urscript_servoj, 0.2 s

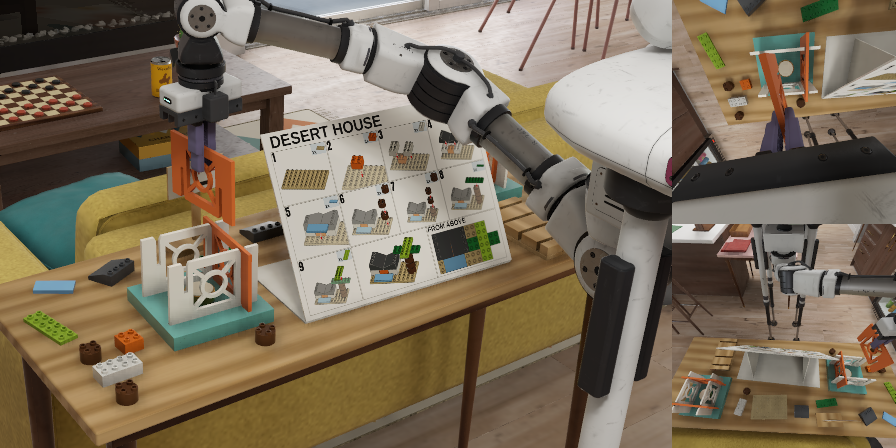R joints -3 114 -86 60 110 -105 60, 739 350 273, 0 0 -100, 10 -99 0, 5. Torso joints 543. Camera -570 1080 933, 72 -53 -45, -58 -81 4
servoj([-0.0439, 1.9930, -1.5084, 1.0440, 1.9114, -1.8283, 1.0419])
rq_move(243)
set_torso([0.543])

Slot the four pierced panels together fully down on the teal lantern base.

servoj([-0.1639, 1.9371, -1.5772, 0.8781, 1.8506, -1.7907, 1.0605])
rq_move(254)
